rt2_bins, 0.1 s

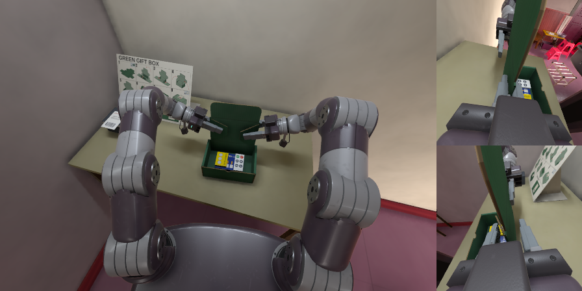R 512 -60 171, 2 94 -34, 100 -2 0, 44. L 519 51 169, -13 -93 -34, -99 13 1, 10. Base. Head 6 53. Camera 18 7 719, 60 6 -80, 10 -100 0

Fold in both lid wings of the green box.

0 123 119 128 128 128 125 94 128 128 128 128 128 128 255 128 128 128 128 128
